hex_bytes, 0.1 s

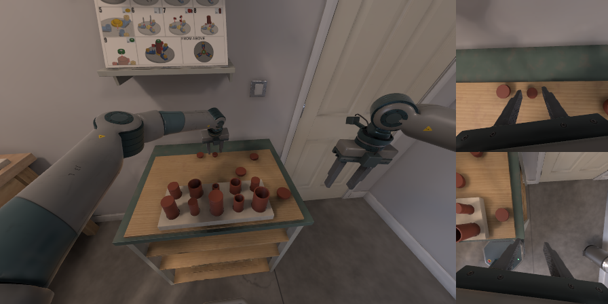R 377 411 328, 0 100 0, 99 0 -10, 62. L -75 540 663, -8 94 33, 97 0 23, 53. Base. Camera 594, 0 64 77, 100 0 0

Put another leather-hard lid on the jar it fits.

80080080080080080084A7EF7FE823800800800959800800800
